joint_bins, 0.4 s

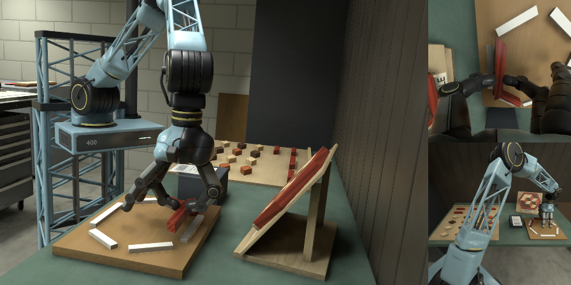R joints -16 45 -37 86 29 59 113, 804 -104 64, 0 -1 -100, -79 -62 0, 12, tips 0 -19 158, 30 109 169, 0 16 161, -30 108 169. Torso joints 454. Base. Camera 1388 -509 361, -76 62 -21, 62 78 6

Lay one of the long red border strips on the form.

127 129 128 128 129 127 130 0 128 128 128 128 128 128 128 128 128 128 128 128 128 128 128 128
